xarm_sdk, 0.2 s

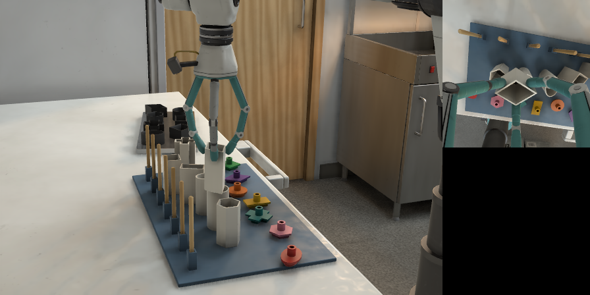R 548 -78 1044, 1 0 -100, -40 -92 0, 38, tips 0 -25 199, 21 13 199, -23 13 199. Base. Camera 903 893 1425, -33 -88 -34, -94 35 0
arm.set_servo_cartesian([547.6, -77.6, 1044.4, -180.0, -0.5, -23.3])
arm.set_gripper_position(186)
arm.move_thumb(0.0, -25.4, 198.9)
arm.move_index(21.4, 12.6, 199.0)
arm.move_middle(-23.0, 13.0, 199.5)
base.move(0.0, 0.0, 0.0)

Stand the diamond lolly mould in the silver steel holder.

arm.set_servo_cartesian([536.9, -152.7, 1046.2, -179.9, -0.4, -18.8])
arm.set_gripper_position(113)
arm.move_thumb(0.0, -19.0, 197.2)
arm.move_index(14.0, 8.4, 196.6)
arm.move_middle(-13.5, 7.2, 197.1)
base.move(0.0, -0.1, 0.0)
